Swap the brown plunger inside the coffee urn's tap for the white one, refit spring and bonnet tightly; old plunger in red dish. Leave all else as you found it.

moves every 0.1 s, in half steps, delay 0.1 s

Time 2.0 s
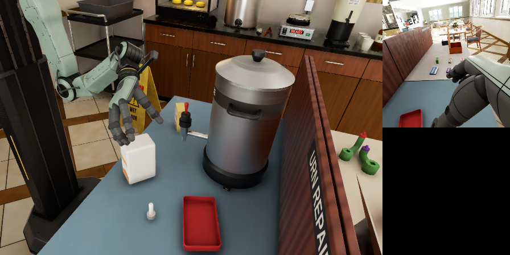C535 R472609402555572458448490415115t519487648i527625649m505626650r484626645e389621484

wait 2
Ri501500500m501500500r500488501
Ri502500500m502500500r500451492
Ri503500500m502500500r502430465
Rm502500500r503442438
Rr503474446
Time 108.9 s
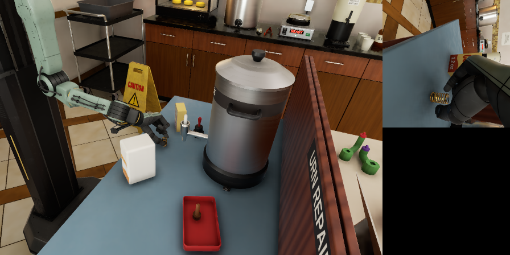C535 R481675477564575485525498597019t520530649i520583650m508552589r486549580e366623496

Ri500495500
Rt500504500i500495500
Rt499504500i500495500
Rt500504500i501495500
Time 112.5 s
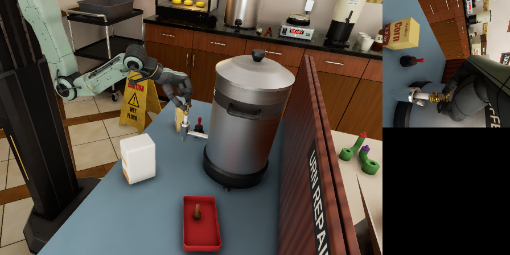C535 R503625468554575462559498580007t519537648i521573650m508554576r486551567e387621487

R500502500
R500508500
R500510500501500502500
R498510501
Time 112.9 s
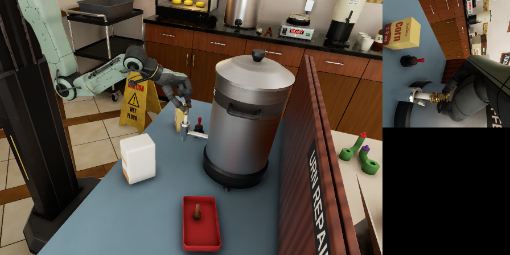C535 R503626468554575462559498581007t519537648i521573650m508554576r486551567e387621488

R500510500
R500512500
R500512500
hold
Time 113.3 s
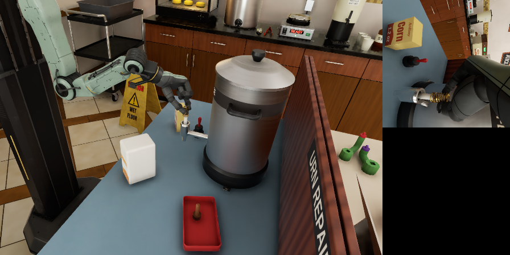C535 R503629468553576462559498580007t519537648i521573650m508554576r486551567e386622488

hold
R500514500
R500528500
R500532500
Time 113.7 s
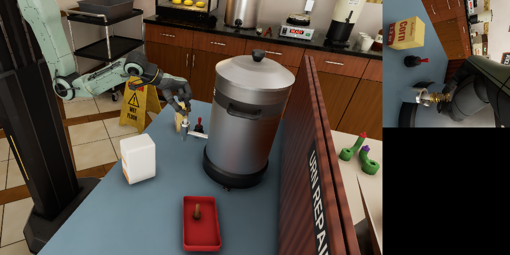C535 R503631468553576462559498580007t519537648i521573650m508554576r486551567e385622488

R500532500
R498530501
R498526501
R500516500t502513497m500500499r500501500
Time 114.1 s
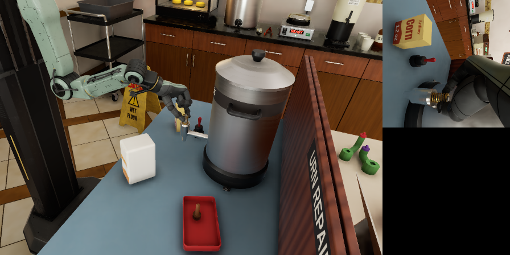C535 R503638468553576463559498580007t519537648i521573650m508554576r486551567e382622489

hold
hold
Rt502510498i502490497
Rt501503499i501497499
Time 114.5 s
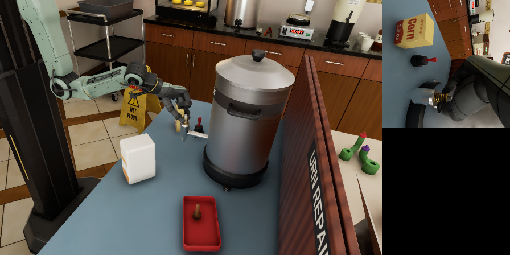C535 R503639468554576462559498580008t519537648i521573650m508554576r486552567e381622489

Rt500500499i500501500
Rt500499500
Ri500501500
Rt500499500i500501500
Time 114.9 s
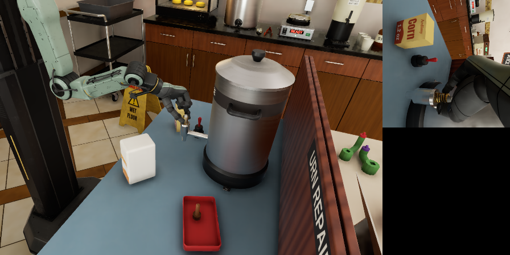C535 R503640468553576463559498580010t519535648i521574650m508554576r486552567e381622489

Rt500497500i499503500
Rt500494500i498508500m500498503r500498503
Rt501493500i499508500m500499509r500497507
Rt500496500m500499509r500497508
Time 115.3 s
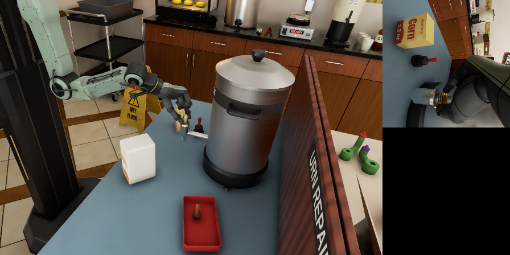C535 R503640468553576463559498580017t519530649i520580650m508552577r487551569e381622489

Rt500499500m500500504r500498507
Rm500500503r500500505
R500496500t500503500i500497500m500500506r500500504
R500480500t500505500i500494500
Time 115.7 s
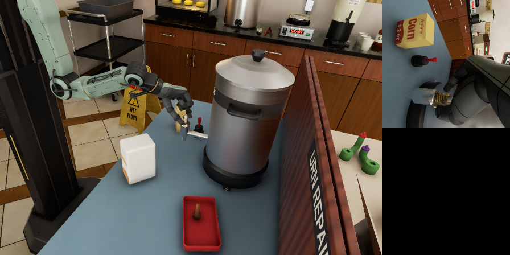C535 R503640468553576463559498581021t519528649i520584650m508552585r487548578e381622489

R502464504t500499500i499502499m500500503
R505454511t500493500i499507499m499501501
R513450521t500489500i499511500
R516454528t500489500i500511500
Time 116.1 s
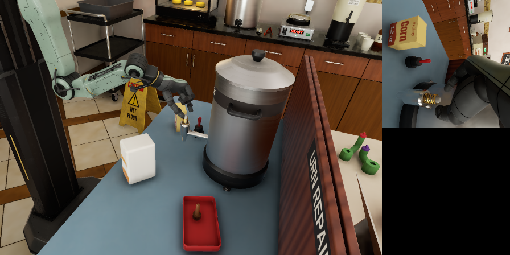C535 R504631469553576462559498580024t519526649i520586650m508552590r487548580e384622489

R517460529i500508500
R511476521
hold
R500500500500500500500
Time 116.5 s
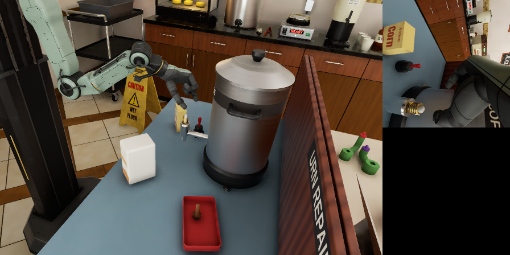C535 R507625474553576462559498580038t519517649i520596650m507553590r487548580e389621488

hold
hold
Rt500496501i501505501m500500504
Rt500487502i504514502m499506526
Rt500478500i507519501m499533551
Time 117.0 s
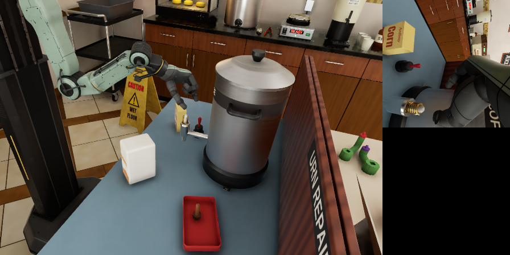C535 R507625474553576462559498580040t519516649i520597650m507553591r487548580e389621488

Rt500476498i509522498m500563551
Rt501483498i505512499m502558530
Ri504509498m501540507
Rt500498499m501518500
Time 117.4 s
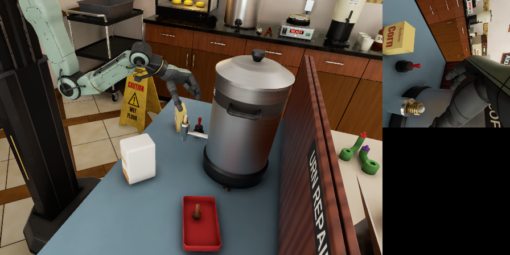C535 R507625474553576462559498580106t519489648i529622650m507608650r487548580e389621488

hold
hold
hold
hold
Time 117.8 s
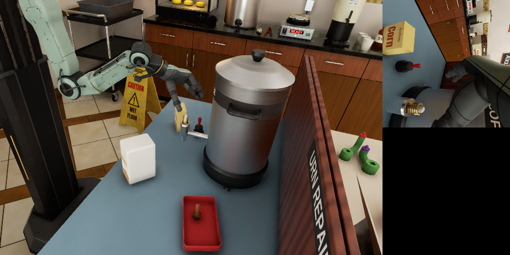C535 R507625474553576462559498580115t519487647i531625649m508626650r487548580e389621488

hold
R505492506504502504500t500509501i500493501m500496500
R511488512507504510500t500512501i500490501m500493500
R520498526513504516500t500513501i500488500m500490500
R528514537517506520500t500511500i500490500m500490500
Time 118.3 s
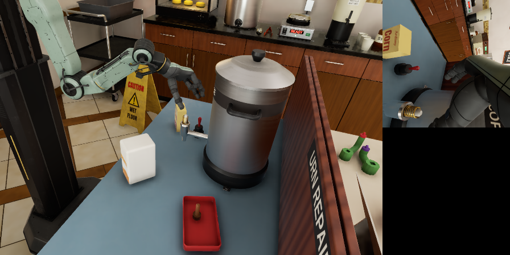C535 R508623476549580464561498579102t519497648i530617650m508620650r487548580e393620488

R532522546520508521500t500511500i500490500m500489500
R531526547521508523500t500511500i500490500m500489500
R529532544522508525500i500490500m500489500
R529538539521508523500t500505500i500495500m500490500
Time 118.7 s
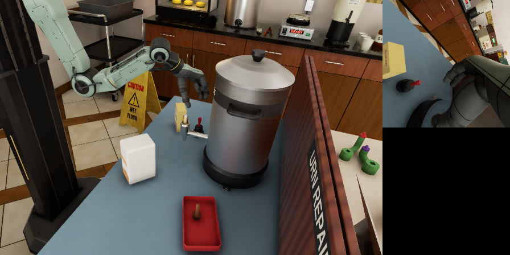C535 R514629487532592475566498575075t519511648i530603650m508606650r487548580e404617488

R527544536521508523500t500504500i500495500m500495500
R524548530521508523500t500504500i500496500m500495500
R520552526521508523500t500502500i500499500m500499500
R517554520520508521500t501506500i500497500m500496500r500500498
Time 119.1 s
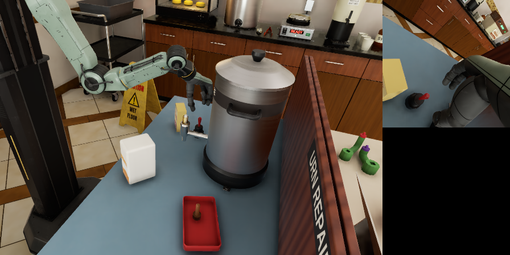C535 R519640495512599488571499570062t519516648i530597650m508598650r487548580e413613488

R514544515518508518500t500501500i500499500m500498500r500500501
R510530511513506512500t500504500i500497500m500497500r500500499
R503516505507502505500t500498500i501500500m501500500r500500501
R501504502
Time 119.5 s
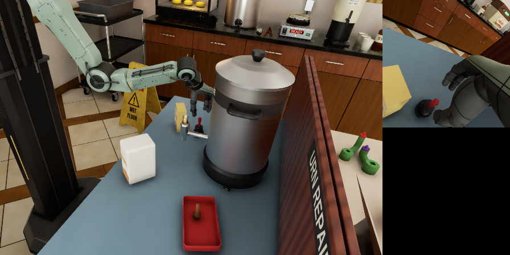C535 R522649498499600500575501567057t520519648i530595650m508595650r487548579e419610487

Ri500501500m500501500
hold
R500504500
R500522500
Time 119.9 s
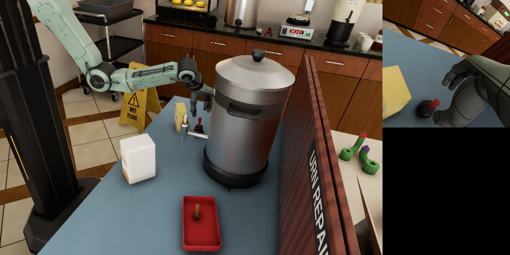C535 R522649498500600500574500567060t520517648i531595650m508596650r487548580e420609486

R500540500
R500552500499502498500
R499558498
R497560499
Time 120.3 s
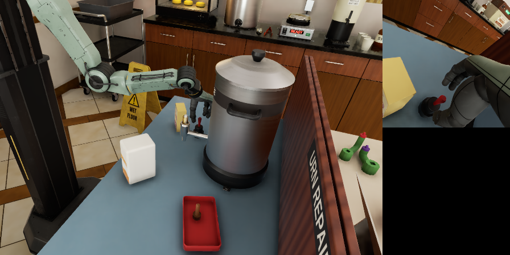C535 R522658498500600500575500566060t520517648i531596650m508596650r487548580e418610487

R500558500
R500548500
R500534500
R500518500
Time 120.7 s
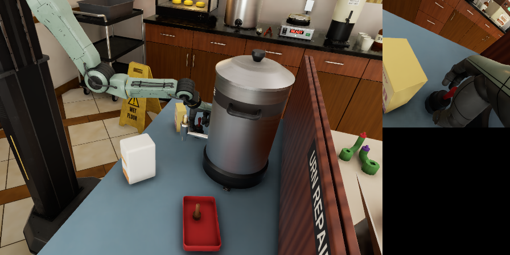C535 R522670498500600500575500566060t520517648i531596650m508596650r487548580e417611487

hold
hold
Rt500502500i500498500m500498500
Rt500505500i500495500m500495500
Rt500509500i500492500m500492500
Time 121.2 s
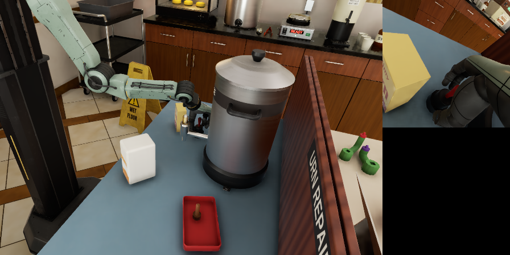C535 R522671498500600500575500566058t520518648i531595650m508595650r487548580e417611487

Rt500511500i500490500m500490500
Rt500510500i500489500m500489500
Rt500509500i500489500m500489500
Rt500508500i500495500m500495500
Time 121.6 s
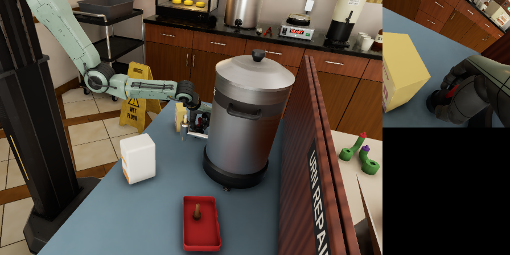C535 R522671498500600500575500566034t520529649i531582650m508582650r487548580e417611487

Rt500499500i500499500m500499500
Rt501514496i499493498m500494497r500500498
Rt503529490i498484495m499486494r500500496
Rt504540485i497479493m499481492
Rt504538485r500500496
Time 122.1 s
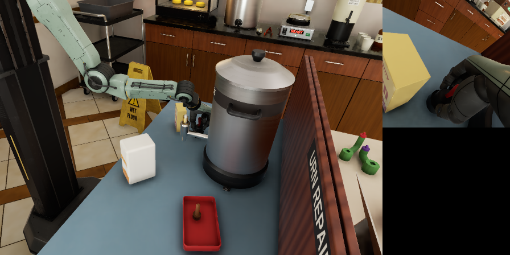C535 R522671498500600500575500566029t520532648i531580650m508580649r487548578e417611487

Rt504538485i497478493m499480492r500500497
Rr500500497
Rr500501497
R500496500
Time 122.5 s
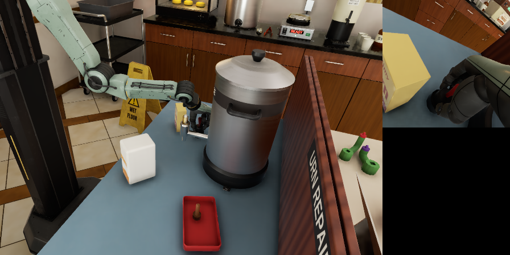C535 R522671498500600500575500566028t520533648i531580650m507579649r487548573e417611487

R498478501498502501500m500482492r500501497
R498456501498504501500t503537486i497479493r500501497
R500430500500506500500t503536487m500482493
R500412500500506500500
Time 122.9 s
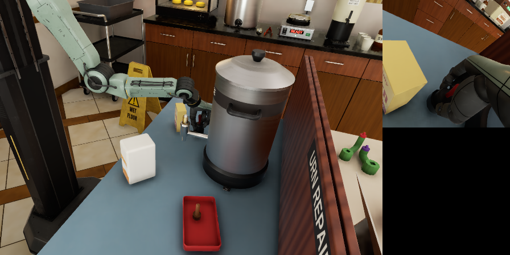C535 R522667498500600499576500565028t520532648i531580650m507579649r487550570e417611487

R500402500500508500500t503534487i497480493m500483493r500502499
R501400497501508502500t502534488i497481494
R497400490501508502500t502533488m500484493
R491404482501508502500
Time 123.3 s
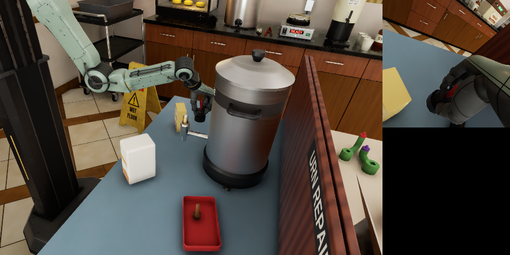C535 R521646498500600499580500561028t520532648i531580650m507579650r486552568e418610487

R479416463501508502500
R469428444500508500500
R461444428500508500500
R459460422501508502500
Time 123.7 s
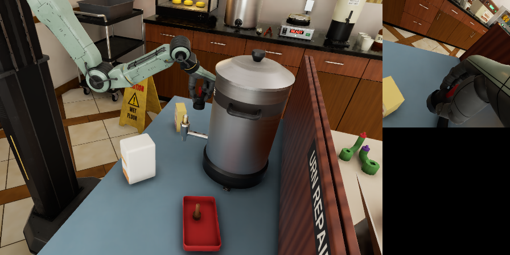C535 R517627491501600500583500555028t520532648i531580650m507579650r486552568e419609484

R461474428501506502500
R468484436499504503500
R473496446
R477504455
